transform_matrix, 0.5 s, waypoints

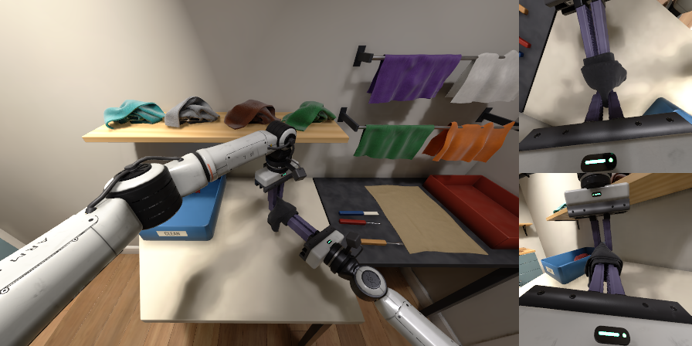R 513 -80 141, 78 63 0, 61 -75 -26, 7. L 547 -51 132, 0 0 -100, -63 78 0, 10. Base. Head 0 38. Camera 156 0 576, 79 0 -61, 0 -100 0
right matrix: 0.167 0.606 0.778 0.513 -0.199 -0.752 0.628 -0.080 0.966 -0.259 -0.005 0.141; gripper: 0.007
left matrix: -0.779 -0.628 0.003 0.547 -0.628 0.779 0.003 -0.051 -0.004 0.001 -1.000 0.132; gripper: 0.010
base: 0.000 0.000 0.000
head: -0.002 0.659

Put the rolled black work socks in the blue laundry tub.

right matrix: 0.050 0.626 0.778 0.513 -0.059 -0.776 0.628 -0.080 0.997 -0.077 -0.002 0.142; gripper: 0.009
left matrix: -0.779 -0.628 0.005 0.546 -0.628 0.779 0.001 -0.051 -0.004 -0.002 -1.000 0.131; gripper: 0.008
